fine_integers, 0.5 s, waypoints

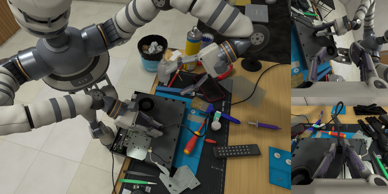R 452 176 862, 57 61 -55, 73 -69 -1, 19. L 394 291 998, -25 -83 -50, -64 -25 73, 75. Camera 687 77 1440, -54 18 -82, 45 89 -10
45165,17610,86214,-22725,-9734,-12228,1883,39439,29147,99782,19092,-8779,1599,7480

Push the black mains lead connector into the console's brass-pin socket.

45148,17592,85577,-22703,-9735,-12245,22,39446,29134,99789,19091,-8774,1591,7481
